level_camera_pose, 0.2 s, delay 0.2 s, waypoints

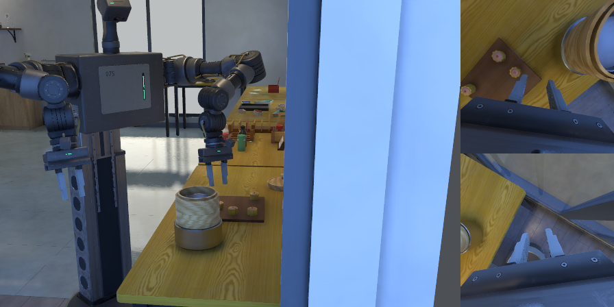R -423 414 1168, 18 95 -24, -81 0 -59, 34. L -43 492 1508, 9 98 -18, -88 0 -47, 40. Camera 1382, 0 25 97, 100 0 0
R394603542518595476419500441034 L489623627509598482412500453040

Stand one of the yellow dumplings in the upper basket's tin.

R394604542 L499640638512595472409499458040
